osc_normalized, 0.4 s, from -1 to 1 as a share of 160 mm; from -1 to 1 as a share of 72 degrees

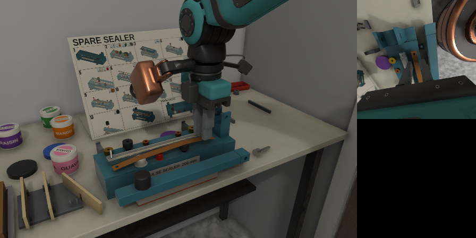R 526 121 89, 0 0 -100, -97 -25 0, 22. Camera 33 313 379, 86 -24 -45, -27 -96 0

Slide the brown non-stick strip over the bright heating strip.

[0.006, 0.002, -0.060, 0.000, 0.000, 0.000, 0.61]
